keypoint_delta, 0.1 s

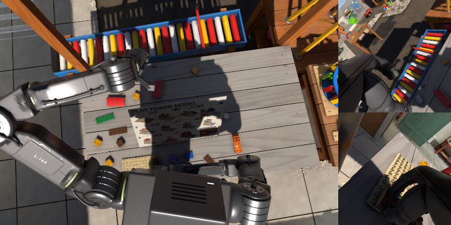R -43 1145 -114, 0 100 -1, -99 0 -12, 29, tips 14 18 105, 19 59 105, 7 59 104, -9 36 47, -18 35 43. L -79 688 270, 0 100 -1, -25 -1 -97, 53, tips 13 -6 104, 20 -70 106, 5 -72 105, -8 -34 56, -18 -33 50. Base. Camera 1933, 1 98 17, 100 -1 0

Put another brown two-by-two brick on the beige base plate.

R502493500504500500495500499t500499500i500502500m501501500r500500500l501499501 L477558513506500506496500494t500496500i500502500m500503500r500500500l500500500 B500500500
